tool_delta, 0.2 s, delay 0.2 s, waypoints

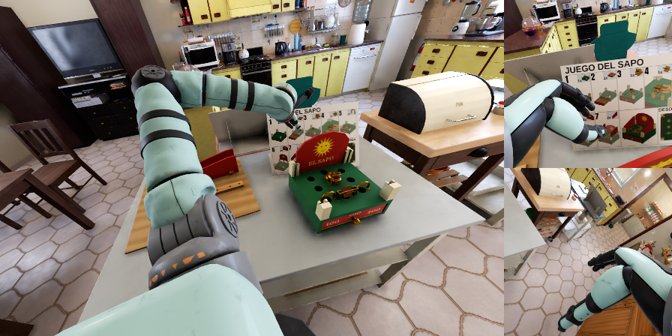R 398 40 -28, 0 100 0, 90 0 44, 81, tips 13 -10 103, 18 89 104, 3 90 105. L 128 296 581, 56 81 18, 37 -5 -93, 26, tips 13 -20 105, 17 -59 105, 3 -58 105. Base. Head 64 36. Camera 574, -7 63 77, 99 12 0

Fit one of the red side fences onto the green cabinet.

R500502501501500500500t500500500 L424434466500489501499t500501500 B500500500 E499500
